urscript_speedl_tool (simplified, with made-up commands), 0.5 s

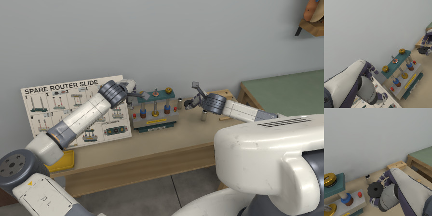R 161 742 796, -53 80 29, 48 0 88, 28, tips 16 18 124, 16 76 125, 7 45 62, -10 43 56, -22 41 51. L -97 638 706, 10 95 28, -9 29 -95, 40, tips 15 -9 124, 15 -84 125, 6 -44 74, -10 -40 66, -21 -39 60. Base. Camera 890, 2 70 72, 100 -4 0

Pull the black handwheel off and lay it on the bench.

right: speedl(in_tool([-0.120, -0.002, 0.161, 0.00, 0.00, 0.00]), a=5)
right: rq_move(221)
right: set_thumb([0.000, 0.000, 0.000])
right: set_index([0.000, 0.000, 0.000])
right: set_middle([0.000, 0.000, 0.000])
right: set_ring([0.000, 0.000, 0.000])
right: set_little([0.000, 0.000, 0.000])
left: speedl(in_tool([-0.001, 0.000, -0.001, 0.00, 0.00, 0.01]), a=5)
left: rq_move(149)
left: set_thumb([0.000, 0.000, 0.000])
left: set_index([0.000, 0.000, 0.000])
left: set_middle([0.000, 0.000, 0.000])
left: set_ring([0.000, 0.000, 0.000])
left: set_little([0.000, 0.000, 0.000])
set_base([0.000, 0.000, 0.000])
